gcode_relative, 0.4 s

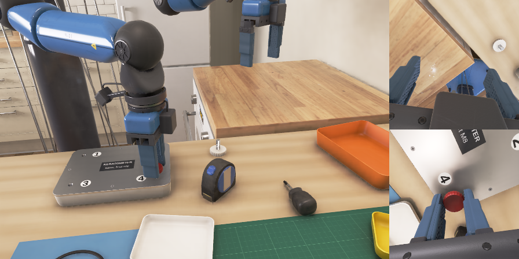R 593 -78 60, 0 0 -100, -60 80 0, 29. L 589 245 206, 0 0 -100, 0 -100 0, 94. Base. Camera 983 -314 371, -67 58 -47, 67 74 -4

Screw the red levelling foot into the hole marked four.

T1 G91 G1 X0.5 Y-0.7 Z0.0 A-0.4 B-0.2 C-47.9 S23.0
